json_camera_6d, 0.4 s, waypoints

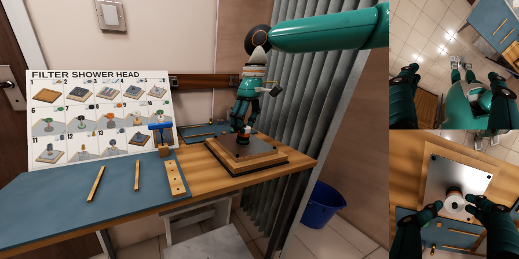R 162 -11 447, -2 93 37, -78 22 -59, 42, tips 0 -30 146, 12 29 146, -12 29 147. L -298 -90 -135, 5 90 42, 59 -37 72, 126, tips 0 75 145, 12 -74 147, -12 -74 147. Base. Head -52 22. Camera 255, 0 -93 -37
{"right": {"position": [0.162, -0.011, 0.447], "rotation": [0.630, 0.299, -0.717, -0.777, 0.221, -0.590], "gripper": 0.042, "thumb": [0.000, -0.030, 0.146], "index": [0.012, 0.029, 0.146], "middle": [-0.012, 0.029, 0.147]}, "left": {"position": [-0.298, -0.090, -0.135], "rotation": [-0.809, -0.215, 0.547, 0.586, -0.369, 0.722], "gripper": 0.126, "thumb": [0.000, 0.075, 0.145], "index": [0.012, -0.074, 0.147], "middle": [-0.012, -0.074, 0.147]}, "base": [0.000, 0.000, 0.000], "head": [-0.900, 0.383]}

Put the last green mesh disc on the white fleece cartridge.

{"right": {"position": [0.165, -0.042, 0.452], "rotation": [0.635, 0.300, -0.712, -0.772, 0.219, -0.596], "gripper": 0.042, "thumb": [0.000, -0.030, 0.146], "index": [0.012, 0.029, 0.146], "middle": [-0.012, 0.029, 0.146]}, "left": {"position": [-0.298, -0.090, -0.134], "rotation": [-0.809, -0.215, 0.547, 0.586, -0.369, 0.722], "gripper": 0.126, "thumb": [0.000, 0.075, 0.145], "index": [0.012, -0.074, 0.147], "middle": [-0.012, -0.074, 0.147]}, "base": [0.000, 0.000, 0.000], "head": [-0.899, 0.383]}
